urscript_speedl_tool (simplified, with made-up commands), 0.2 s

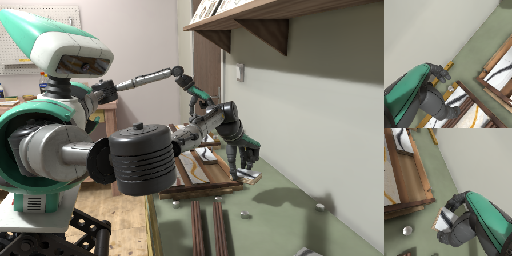R 134 350 833, 7 100 -2, 59 -3 80, 51, tips 15 14 124, 24 80 126, 7 80 125, -10 42 57, -22 41 52. L 38 292 1327, -1 100 1, -99 -1 11, 64, tips 15 -8 124, 24 -87 125, 6 -87 125, -10 -40 66, -21 -39 60. Base. Camera 463, 0 25 97, 100 2 0

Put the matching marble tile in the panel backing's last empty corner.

right: speedl(in_tool([0.194, 0.125, -0.006, 0.01, -0.16, 1.24]), a=5)
right: rq_move(160)
right: set_thumb([0.000, 0.000, 0.000])
right: set_index([0.000, 0.000, 0.000])
right: set_middle([0.001, -0.005, 0.000])
right: set_ring([0.000, 0.000, 0.000])
right: set_little([0.000, 0.000, 0.000])
left: speedl(in_tool([0.000, 0.000, 0.000, 0.00, 0.00, 0.00]), a=5)
left: rq_move(84)
left: set_thumb([0.000, 0.000, 0.000])
left: set_index([0.000, 0.000, 0.000])
left: set_middle([0.000, 0.000, 0.000])
left: set_ring([0.000, 0.000, 0.000])
left: set_little([0.000, 0.000, 0.000])
set_base([0.000, 0.000, 0.00])
